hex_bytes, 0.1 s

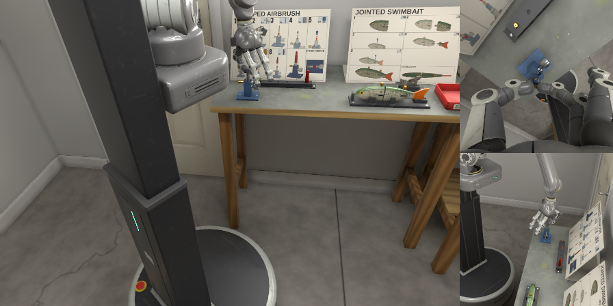R 35 543 1207, 2 100 -4, 56 -4 -83, 4, tips 0 -16 157, 30 104 172, 0 11 159, -30 102 173. Base. Camera 1471, -4 62 79, 100 7 0

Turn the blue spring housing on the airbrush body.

8088048017FB81D567FFF80080D8008007ED8088008008008007F280B800800800
